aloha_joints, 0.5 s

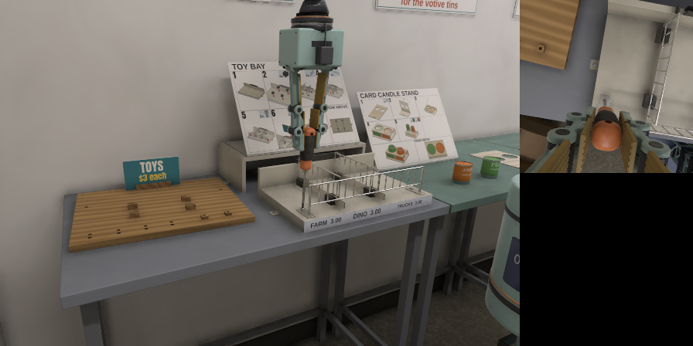R joints 34 20 120 0 39 54, 526 -341 214, 0 0 -100, -100 -3 0, 31. Torso joints 126. Base. Camera 1001 391 411, -41 -86 -31, -90 43 0
[0.602, 0.356, 2.099, -0.001, 0.684, 0.937, 0.17, 0.126, 0.000, 0.000, 0.000]

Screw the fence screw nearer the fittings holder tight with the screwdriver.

[0.599, 0.355, 2.106, 0.001, 0.679, 1.771, 0.12, 0.126, 0.000, 0.000, 0.000]
